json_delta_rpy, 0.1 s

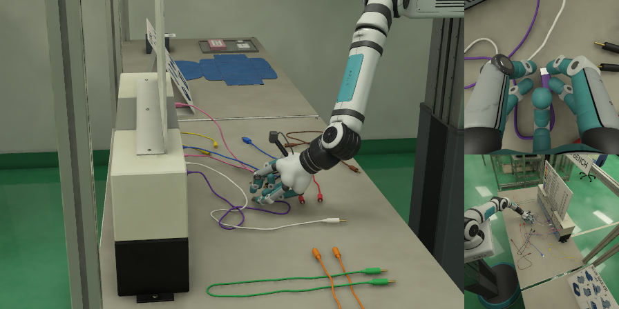R 570 411 28, 63 -42 -66, -77 -20 -61, 26, tips 0 -25 147, 23 -7 147, 11 14 146, 13 -17 93, -20 -6 146. Base. Camera 843 1965 716, -12 -93 -35, -99 12 0

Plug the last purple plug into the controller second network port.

{"arm": {"grip": 0.19, "middle": {"middle_x": -0.1, "middle_y": 2.3, "middle_z": 0.8}}}
